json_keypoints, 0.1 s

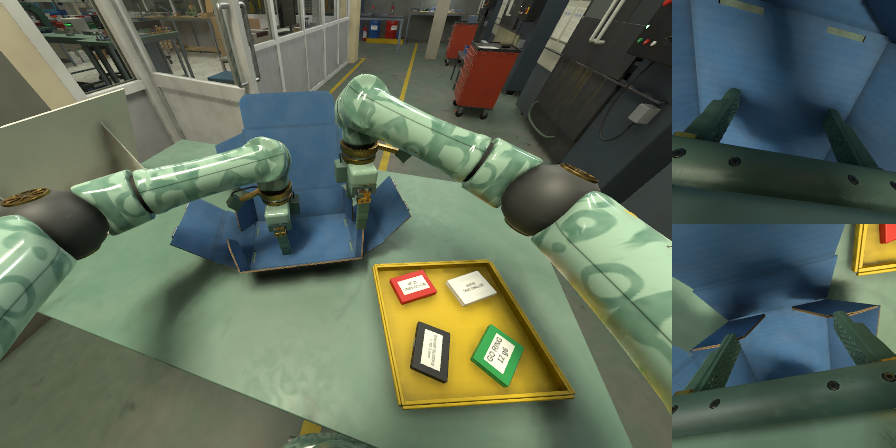R 561 -44 101, -5 -1 -100, -99 -15 5, 100. L 555 124 15, 0 -1 -100, 99 14 0, 90. Base. Head 0 46. Camera 181 0 440, 70 0 -72, 0 -100 0
{"right": {"points": [567.2, -43.1, 221.1, 620.9, -35.1, 98.3, 502.0, -53.6, 104.1]}, "left": {"points": [554.6, 125.2, 134.9, 609.2, 131.9, 14.9, 500.4, 116.6, 14.9]}, "base": [0.0, 0.0, 0.000], "head": [-0.001, 0.803]}

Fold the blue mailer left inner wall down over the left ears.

{"right": {"points": [569.3, -35.1, 216.6, 626.5, -27.6, 95.3, 506.9, -45.1, 98.1]}, "left": {"points": [554.8, 125.4, 128.7, 608.9, 131.9, 8.4, 499.7, 116.6, 9.0]}, "base": [0.0, -0.1, 0.000], "head": [0.001, 0.803]}
